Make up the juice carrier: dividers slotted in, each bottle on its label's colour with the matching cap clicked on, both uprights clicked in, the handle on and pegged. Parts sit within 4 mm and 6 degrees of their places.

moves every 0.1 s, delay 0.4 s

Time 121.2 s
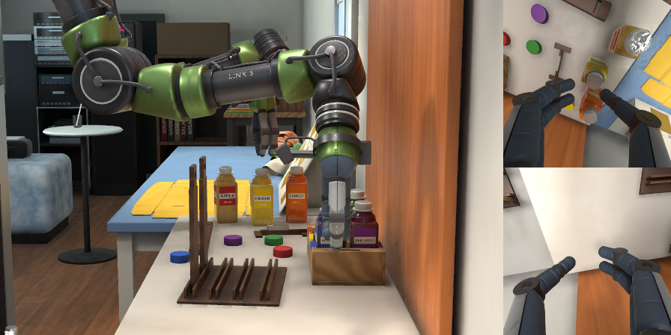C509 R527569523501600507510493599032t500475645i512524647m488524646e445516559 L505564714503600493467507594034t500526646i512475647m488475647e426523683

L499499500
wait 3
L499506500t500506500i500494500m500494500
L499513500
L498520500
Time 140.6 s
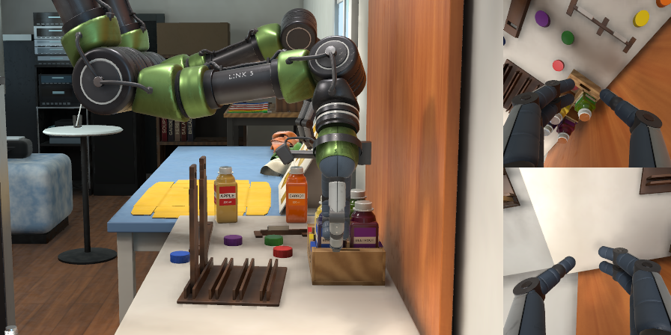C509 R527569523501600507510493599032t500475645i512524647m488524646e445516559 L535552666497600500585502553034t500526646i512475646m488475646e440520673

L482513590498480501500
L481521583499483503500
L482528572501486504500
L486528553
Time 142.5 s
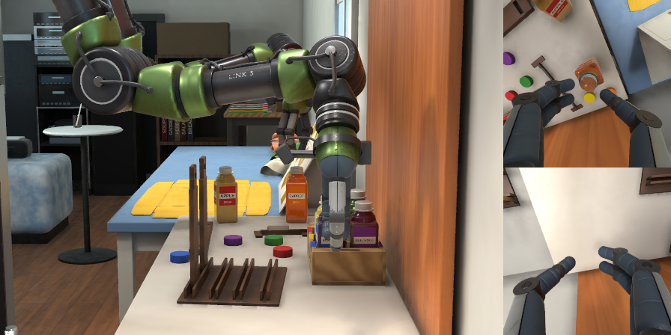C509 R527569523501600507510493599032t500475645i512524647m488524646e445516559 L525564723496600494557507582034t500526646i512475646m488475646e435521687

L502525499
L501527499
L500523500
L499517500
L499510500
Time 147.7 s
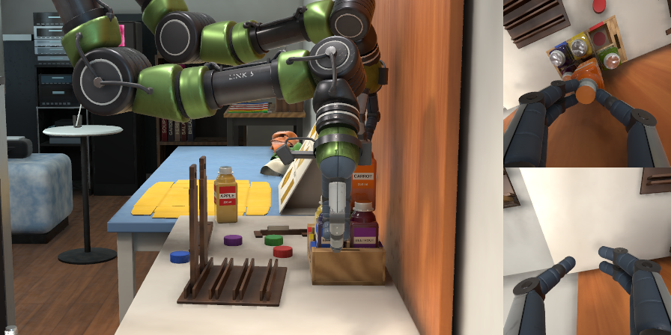C509 R528569523501600507510493599032t500475645i512524647m488524646e445516559 L550550620496600495552506585020t500518644i512481647m488482646e466499649

hold
hold
hold
hold
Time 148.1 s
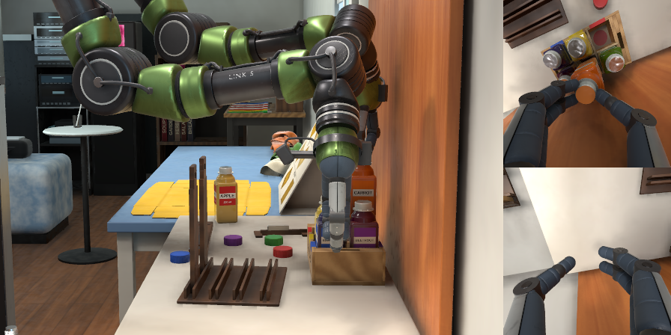C509 R528569523501600507510493599032t500475645i512524647m488524646e445516559 L550554620497600494552507585020t500518644i512481647m488482646e466500649

hold
L499498502
Lt500480492i500520491m500519492
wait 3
L499499501500500501500
L498501501
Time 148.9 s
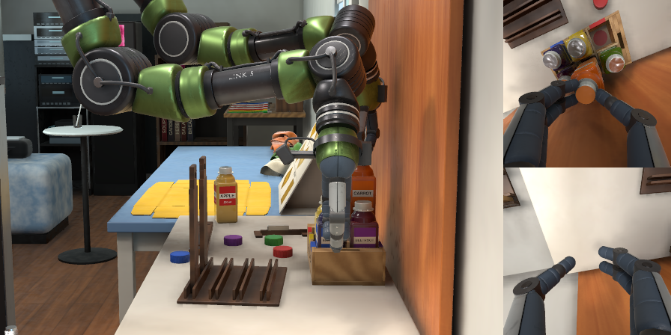C509 R528569523501600507510493599032t500475645i512524647m488524646e445516559 L550554620497600494552507585020t500518644i512481647m488482646e466500649

L498502501
L498504501500499501500
L499504501
L499504502
L499503502
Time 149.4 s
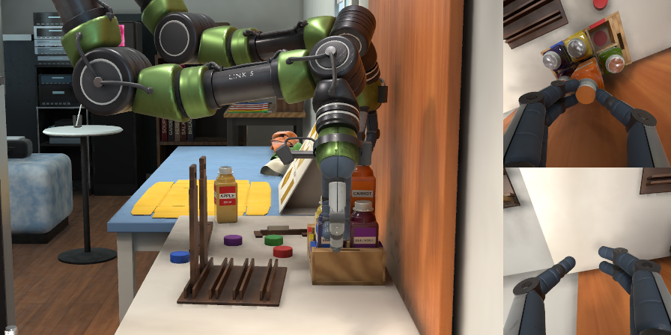C509 R528569523501600507510493599032t500475645i512524647m488524646e445516559 L550555620496600494552507585020t500518644i512482646m488482646e466500649

L498503500
L498502500
L496502500
L496502501
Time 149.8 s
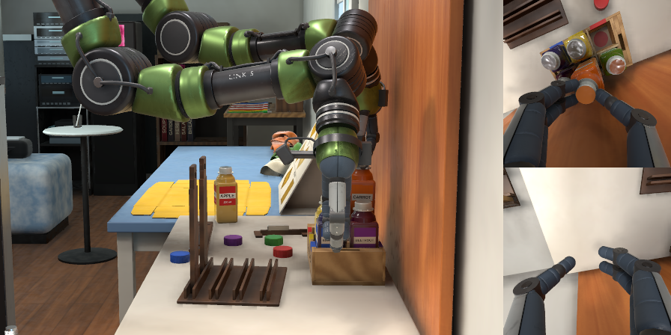C509 R528569523501600507510493599032t500475645i512524647m488524646e445516559 L550557620495600495551507586020t500518644i512482646m488482646e467499649

L496503502
L497503502
L497504502t500481493
L498505501
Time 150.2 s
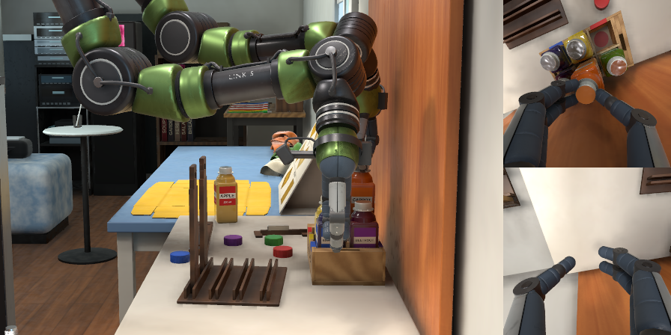C509 R528569523501600507510493599032t500475645i512524647m488524646e445516559 L549558620495600495551507586020t500518644i512482646m488482646e466499649

L499506501
L500506501
L500505501
L500505501
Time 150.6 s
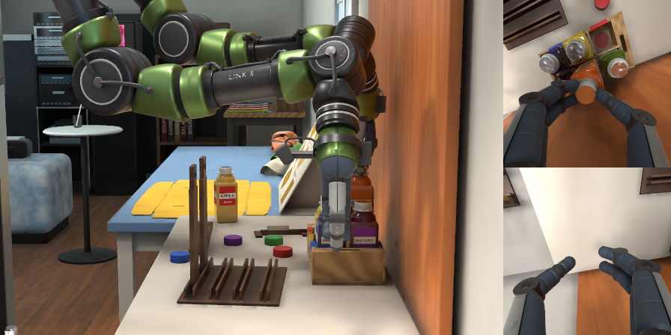C509 R528569523501600507510493599032t500475645i512524647m488524646e445516559 L549560620495600495551507586020t500519645i512482646m488482646e466500649

L499505501
L499505501
L498506501
L499505501
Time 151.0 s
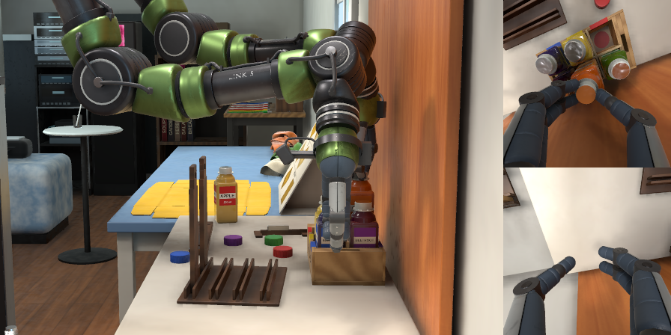C509 R528569523501600507510493599032t500475645i512524647m488524646e445516559 L549562620495600495551507586020t500519645i512482646m488482646e466499649

L499505501
L499505501
L498506502
L498506502
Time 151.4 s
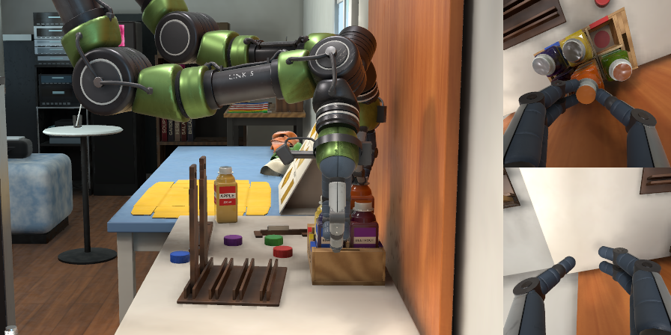C509 R528569523501600507510493599032t500475645i512524647m488524646e445516559 L549564620495600495551507586020t500519645i512482646m488482646e466499649

L498506502
L498506501
L499505501
L499505501
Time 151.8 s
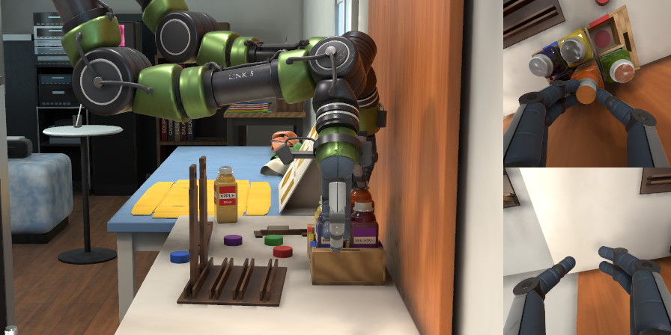C509 R528569523501600507510493599032t500475645i512524647m488524646e445516559 L549566620495600495551507586020t500519645i512482646m488482646e467499649

L499505501
L498506501
L498505501
L498505501
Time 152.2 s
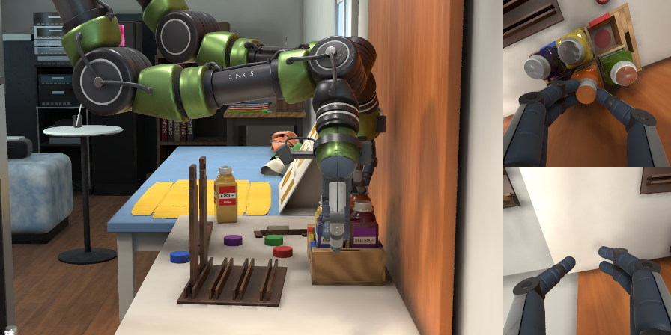C509 R528569523501600507510493599032t500475645i512524647m488524646e445516559 L549569620495600494551507586020t500519645i512482646m488482646e467499648

L498505501
L498506501
L499505501
L499504501
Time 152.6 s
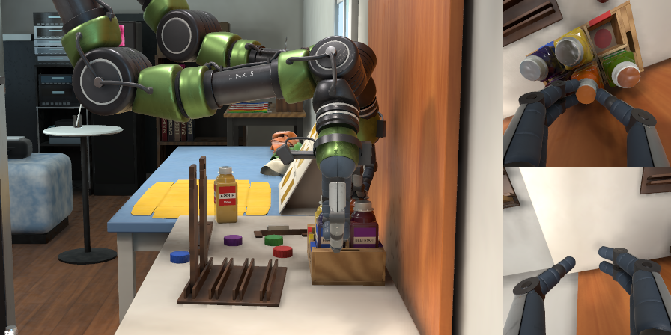C509 R528569523501600507510493599032t500475645i512524647m488524646e445516559 L549571620495600495551507586020t500519645i512482646m488482646e467498648

hold
hold
hold
Lt500481493i500521491m500519492
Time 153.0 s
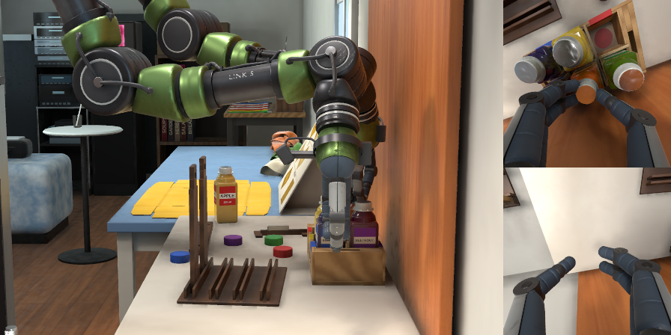C509 R528569523501600507510493599032t500475645i512524647m488524646e445516559 L549573620495600495551507586020t500519645i512482646m488482646e468498648

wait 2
Lt500490497i500511496m500510497
L498498502t500500499i500501500m500501500
L498489502t500502500i500498500m500498500
L497479503500501500500t500503500i500497500m500497500
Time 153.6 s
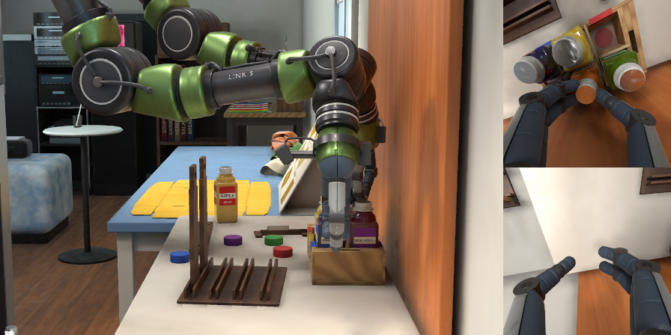C509 R527569523501600507510493599032t500475645i512524647m488524646e445516559 L549573620495600495551507586020t500519645i512482646m488482646e468497648

L495469509502503500500t500503500i500496500m500496500
L489465519504506500500t500503500i500496500m500496500
L478464535506508499500t500503500
L467465550506508499500m500498500
L457470562505506498500t500502501
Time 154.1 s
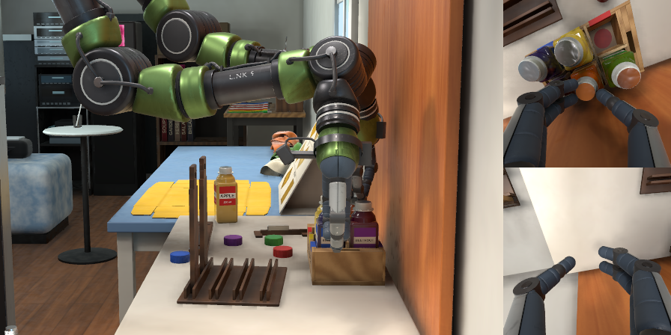C509 R528569523501600507510493599032t500475645i512524647m488524646e445516559 L549569621495600495552507585026t500522645i512479647m488479647e466499649

L451476569504503497500m500499500
L447483572502500497500
L446488573501498496500
L445492573499495497500
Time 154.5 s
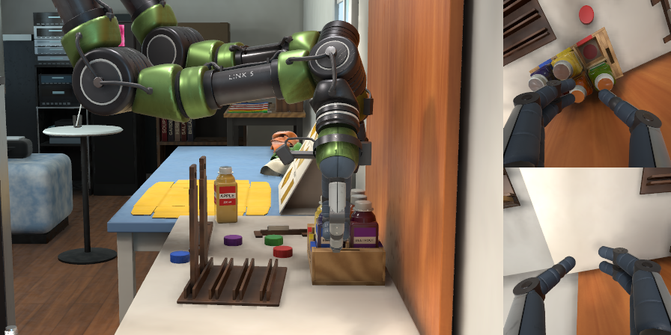C509 R527569523501600507510493599032t500475645i512524647m488524646e445516559 L542558633496600501559501581032t500525645i512476647m488476647e455510656

L445494573498493497500
L446496574498491497500
L447498574498490497500
L448500574498488497500
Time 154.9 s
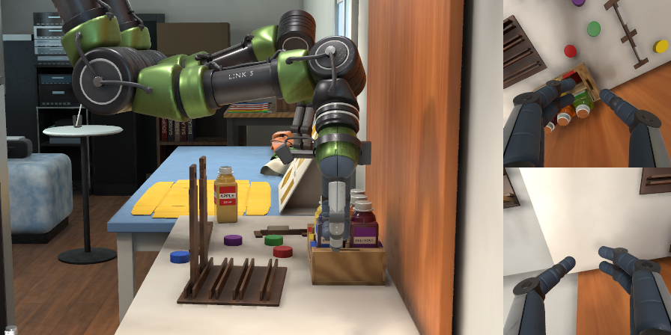C509 R527569523501600507510493599032t500475645i512524647m488524646e445516559 L526554655501600502558498582033t500526646i512476647m488475647e437520669

L449501574498486498500
L450503575498484499500
L452504576498481501500
L455507576498478503500
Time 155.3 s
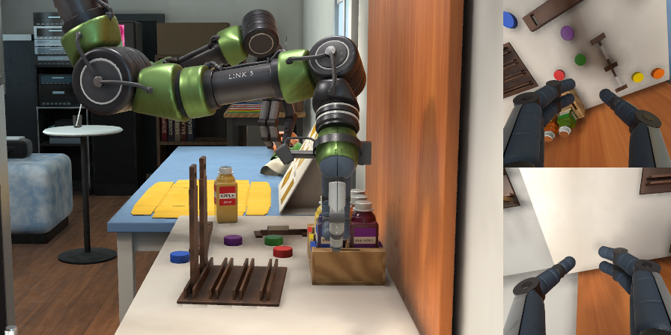C509 R527569523501600507510493599032t500475645i512524647m488524646e445516559 L510553677504600499549499587033t500526646i512476647m488475647e418524677

L458512576499476504500
L463519570498477505500
L468525562497479505500
L477525546497485504500
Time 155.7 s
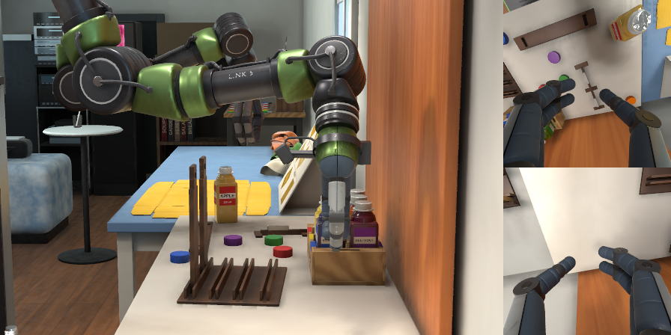C509 R527569523501600507510493599032t500475645i512524647m488524646e445516559 L495554700505600497532502595033t500526646i512476647m488475647e405524679

L485522530
L492515515499496501500
hold
hold
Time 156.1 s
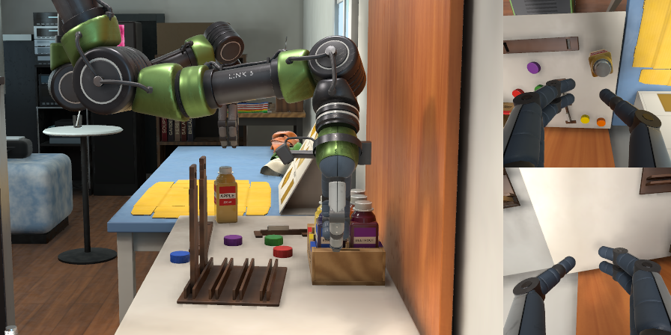C509 R527569523501600507510493599032t500475645i512524647m488524646e445516559 L485560720501600494510506599033t500526646i512476647m488475647e404524677

L499500501
hold
hold
hold
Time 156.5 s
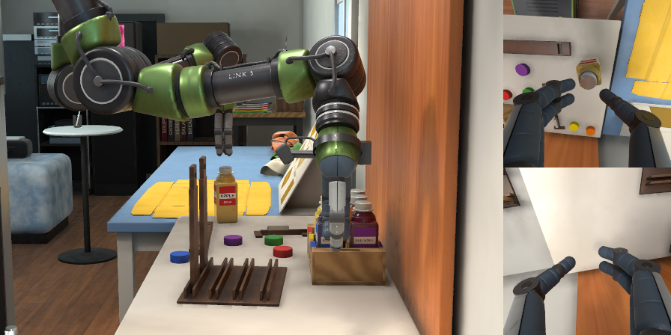C509 R527569523501600507510493599032t500475645i512524647m488524646e445516559 L483564724500600493506507600033t500526646i512476647m488475647e404524677

hold
L499500500
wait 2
L499506499t500506500i500493500m500494500
L499512499
L499518499500500501500
L499521499
L499521500
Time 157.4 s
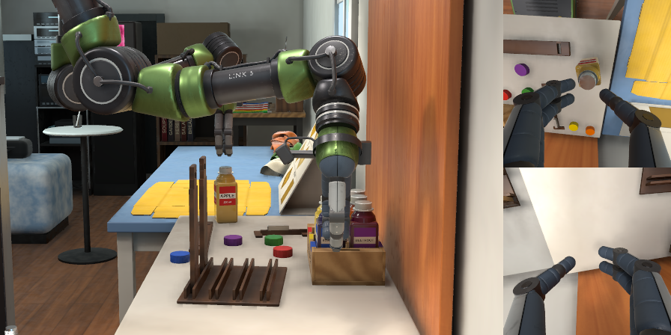C509 R527569523501600507510493599032t500475645i512524647m488524646e445516559 L483565724500600493506507600036t500527646i512474647m488474647e404524677

L499521500
L499517500
L499512500
L499507500
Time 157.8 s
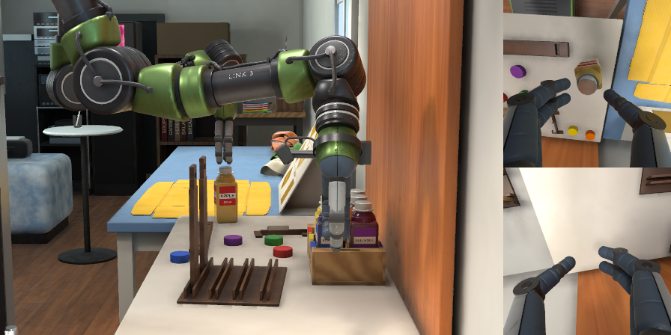C509 R527569523501600507510493599032t500475645i512524647m488524646e445516559 L483571723499600493506507600046t500532646i512469647m488469647e403524676

hold
hold
hold
hold
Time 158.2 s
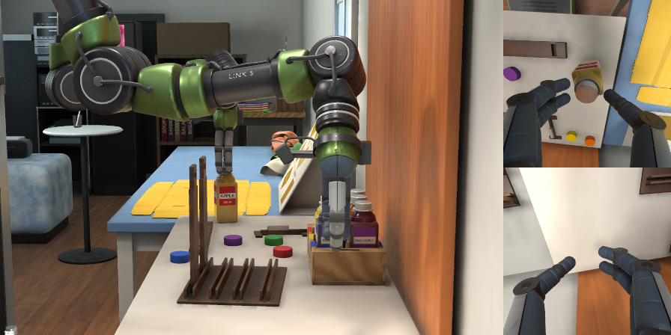C509 R527569523501600507510493599032t500475645i512524647m488524646e445516559 L483575724499600493506507600046t500532646i512469647m488469647e403524676

Lt500494500i500505500m500505500
hold
Lt500494500i500505500m500505500
Lt500494500i500506500m500505500
Lt500494500i500506500m500505500
Lt500499500i500506500m500505500
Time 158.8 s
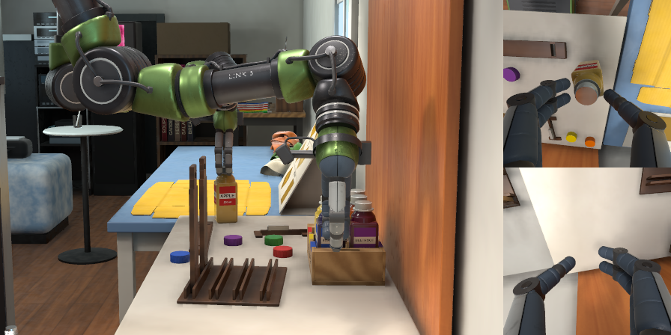C509 R527569523501600507510493599032t500475645i512524647m488524646e445516559 L483575724499600493506507600041t500529646i512471647m488471647e403524676

Li500506500m500505500
Li500506500m500500499
Li500506499
Lt500493498i500504499m500504499
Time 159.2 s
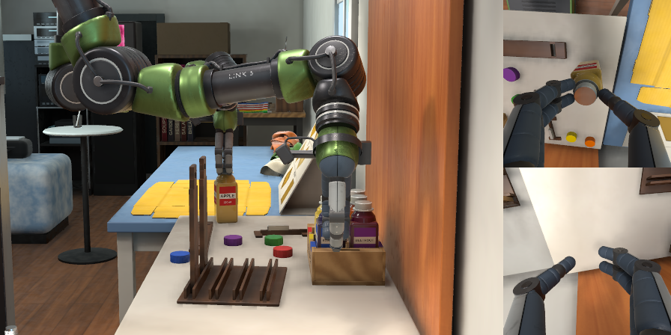C509 R527569523501600507510493599032t500475645i512524647m488524646e445516559 L483575724499600493506507600029t500523646i512477647m488477647e403524676

Lt500491497i500503498m500506499
hold
L499499500t500494498i500503498
L499498500t500496499i500504499m500506499
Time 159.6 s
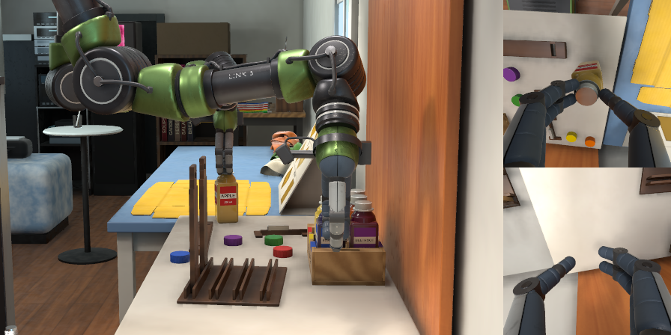C509 R527569523501600507510493599032t500475645i512524647m488524646e445516559 L483575723499600493506507600028t500525646i512482647m488478646e403524676

L499493500t500496499
L499485500t500495499i500505499m500507498
L501475493500502500500t500493499m500507498
L506467481501505500500t500492498i500505498m500508497
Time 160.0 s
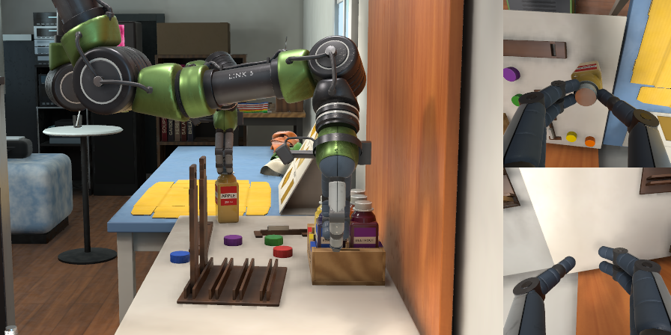C509 R527569523501600507510493599032t500475645i512524647m488524646e445516559 L483575723499600493506507600024t500521645i512482646m488479646e403524676

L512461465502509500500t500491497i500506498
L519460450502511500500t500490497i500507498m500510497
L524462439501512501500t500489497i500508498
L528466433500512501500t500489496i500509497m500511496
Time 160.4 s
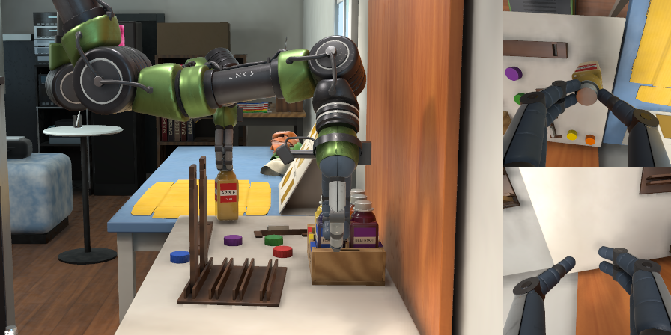C509 R528569523501600507510493599032t500475645i512524647m488524646e445516559 L483571723499600493507507600022t500521645i512483646m488481647e403524676

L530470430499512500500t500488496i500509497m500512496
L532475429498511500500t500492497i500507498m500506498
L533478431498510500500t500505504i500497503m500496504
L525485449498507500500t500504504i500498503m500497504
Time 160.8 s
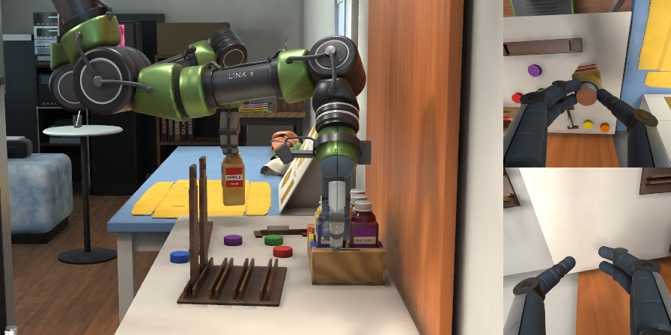C509 R527569523501600507510493599032t500475645i512524647m488524646e445516559 L489559708498600496518505598013t500516644i512487645m488485645e406525678

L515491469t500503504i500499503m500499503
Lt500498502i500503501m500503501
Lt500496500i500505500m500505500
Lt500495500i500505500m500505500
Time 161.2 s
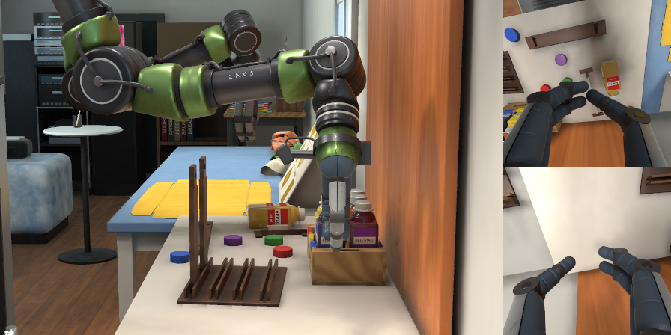C509 R528569523501600507510493599032t500475645i512524647m488524646e445516559 L499552687497600496529505595003t500511643i512491645m488490645e416524678

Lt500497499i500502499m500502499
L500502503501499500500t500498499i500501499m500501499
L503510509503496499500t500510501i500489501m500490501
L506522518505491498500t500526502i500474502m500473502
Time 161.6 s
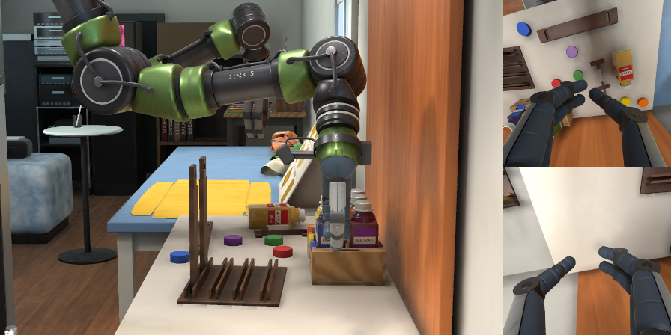C509 R527569523501600507510493599032t500475645i512524647m488524646e445516559 L502550681497600495532506595000t500510646i512493647m488492647e418524678

L509536530505485496500t500530501i500468501m500467501
L511547542505479496500t500526499i500473499m500474499
L514553551503477499500
L516555555502477503500i500492499
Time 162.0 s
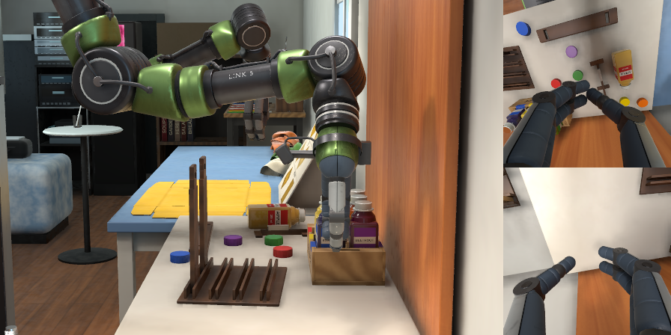C509 R527569523501600507510493599032t500475645i512524647m488524646e445516559 L503552683497600496530505595006t500512646i512490647m488489647e418524678

L516557550501481508500
L514555540500485511500
L509546527500491510500m500499500
L505533516500495507500
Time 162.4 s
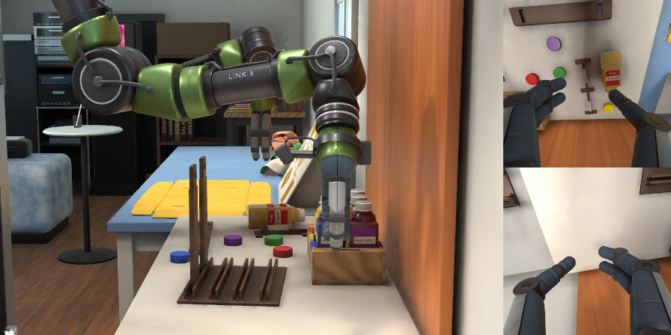C509 R527569523501600507510493599032t500475645i512524647m488524646e445516559 L507565695500600500509500600065t500542646i512460647m488460647e421524679

L501519507500498504500
hold
hold
hold
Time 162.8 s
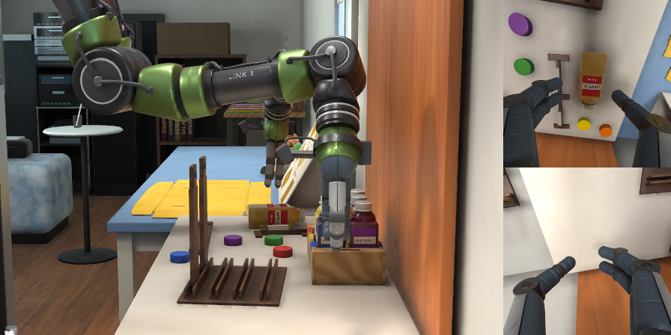C509 R528569523501600507510493599032t500475645i512524647m488524646e445516559 L511582707490599499494500600068t500543645i512458647m488458647e432522681

hold
L499507500
L498514501
L496520500
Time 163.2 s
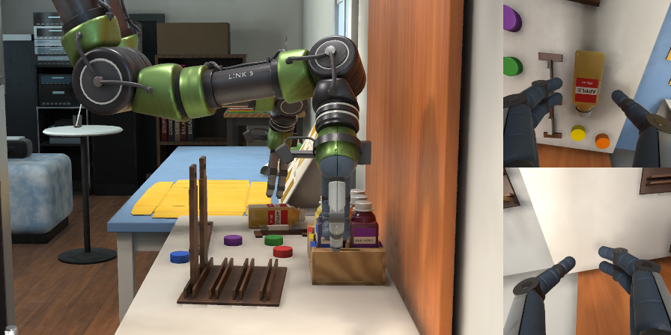C509 R527569523501600507510493599032t500475645i512524647m488524646e445516559 L511585708487599499493500600068t500543645i512458647m488458647e434521682

L496523500
L496522500
L496521500
L497518500
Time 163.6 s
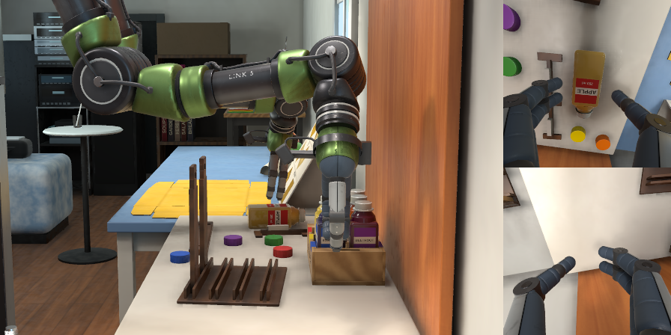C509 R528569523501600507510493599032t500475645i512524647m488524646e445516559 L511588708487599499493500600068t500543645i512458647m488458647e434521682

L497515500
L498512500
L498509500
hold
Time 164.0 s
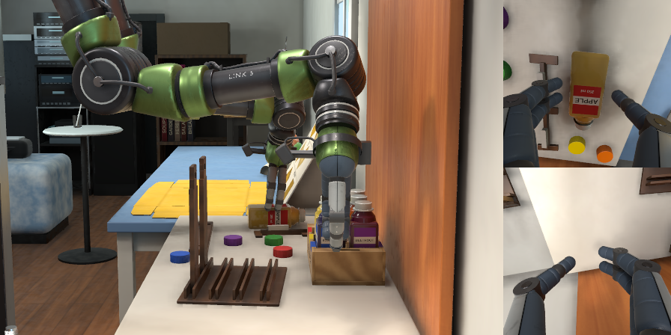C509 R527569523501600507510493599032t500475645i512524647m488524646e445516559 L510595708487599499493500600068t500543645i512458647m488458647e434521682

hold
hold
hold
Lt500496500i500504500m500504500
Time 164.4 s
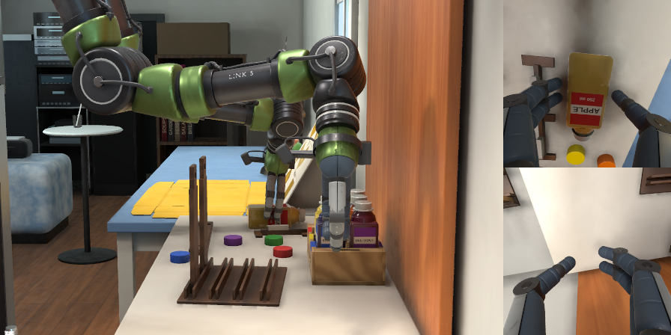C509 R527569523501600507510493599032t500475645i512524647m488524646e445516559 L510599708487599499493500600068t500543645i512458647m488458647e435521682

Lt500495500i500505500m500505500
Lt500495500i500505500m500505500
Lt500495500i500505500m500505500
Lt500495500i500505500m500505500
Lt500495500i500505500m500505500
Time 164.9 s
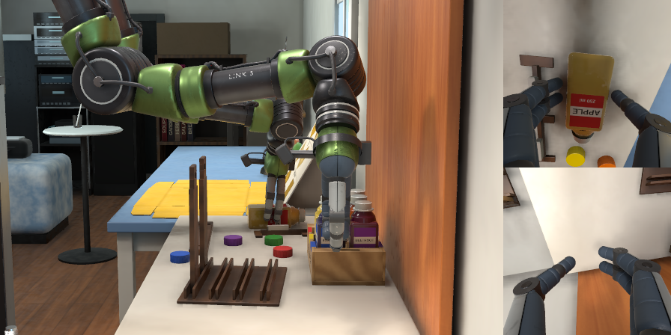C509 R527569523501600507510493599032t500475645i512524647m488524646e445516559 L510599708487599499493500600063t500540645i512461647m488461647e435521682

Lt500495500i500505500m500505500
Lt500495500i500505500m500505500
Lt500499500i500501500m500501500
Lt500491498i500507499m500507499
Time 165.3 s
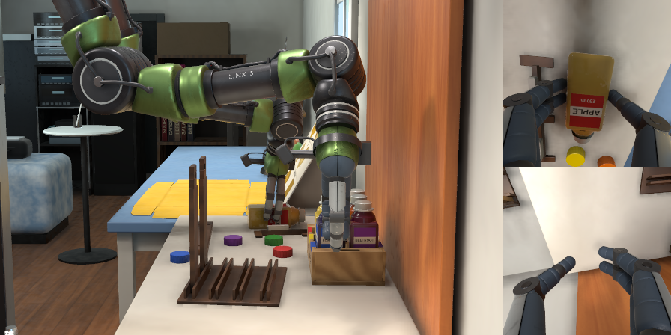C509 R527569523501600507510493599032t500475645i512524647m488524646e445516559 L510599708487599499493500600051t500535645i512466647m488466647e435521682

Lt500482495i500514497m500513497
Lt500476492i500519495m500519495
hold
Lt500477493i500520495m500520495
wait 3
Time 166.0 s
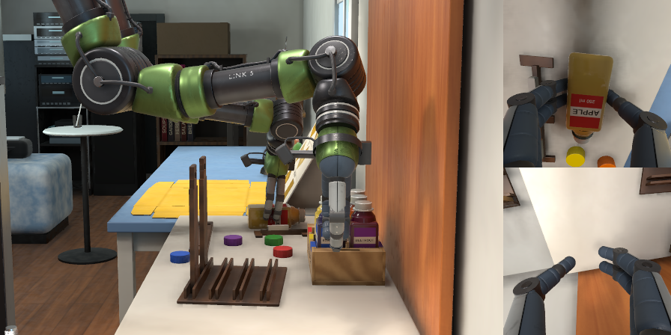C509 R527569523501600507510493599032t500475645i512524647m488524646e445516559 L510599708487599499493500600042t500529644i512470646m488470646e435521682

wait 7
R498495511504502500500t500493500i500507500m500507500 L499489500
R498491525509503500500 L498477500500502499500
R499487545517499500500 L495463496500511497500
R501485562523493501500 L491452490499521494500
R502484575525487501500 L485448479498529490500
R502484583523484500500 L482447468497534488500
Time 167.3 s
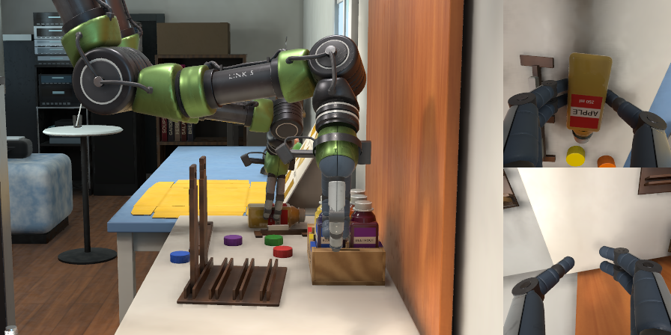C509 R527568526501600510511490599041t500470645i512528647m488528646e445516559 L510597708487599499493500600041t500529644i512471646m488471646e434521682

R502484587521483499500 L483451458496536487500
R500484588520483499500 L488454452496537486500
R499484588520483500500 L496457449495537487500
R497483588520483500500 L503458449494538488500
